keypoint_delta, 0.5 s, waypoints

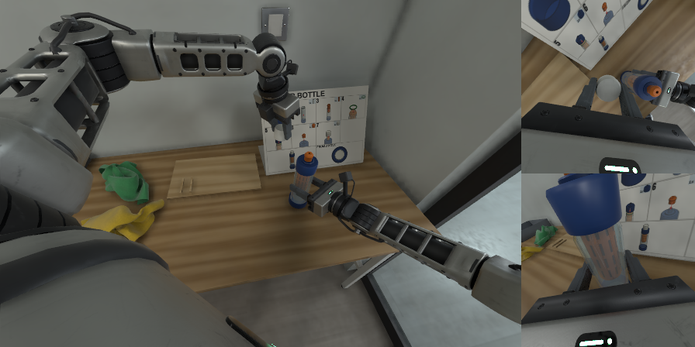R 127 459 392, -63 22 74, 76 0 65, 55. L 59 309 458, 22 95 20, 66 1 -75, 40. Base. Head 30 47. Camera 1356, 0 73 69, 100 0 0

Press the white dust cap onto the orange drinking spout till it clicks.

R500500500507500506493500494 L565464432495499509506500493
